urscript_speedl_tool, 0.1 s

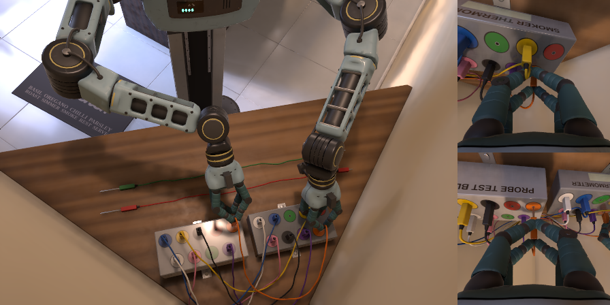R 46 767 198, 22 71 -67, 95 0 31, 0, tips 19 -2 131, 19 7 132, -19 8 130, -19 -7 130. L 268 815 196, 18 88 -44, 92 1 39, 0, tips 19 3 130, 19 -6 132, -19 -8 131, -19 8 131. Base. Camera 906, 5 91 42, 100 -5 0

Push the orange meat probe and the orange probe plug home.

speedl(in_tool([0.033, 0.004, 0.048, 0.00, 0.00, 0.00]), a=5) # right
rq_move(255) # right
set_thumb([0.000, 0.000, 0.000]) # right
set_index([0.000, 0.000, 0.000]) # right
set_middle([0.000, 0.000, 0.000]) # right
set_ring([0.000, 0.000, 0.000]) # right
speedl(in_tool([0.015, 0.000, 0.028, 0.00, 0.00, 0.00]), a=5) # left
rq_move(254) # left
set_thumb([0.000, 0.000, 0.000]) # left
set_index([0.000, 0.000, 0.000]) # left
set_middle([0.000, 0.000, 0.000]) # left
set_ring([0.000, 0.000, 0.000]) # left
set_base([0.000, 0.000, 0.00])
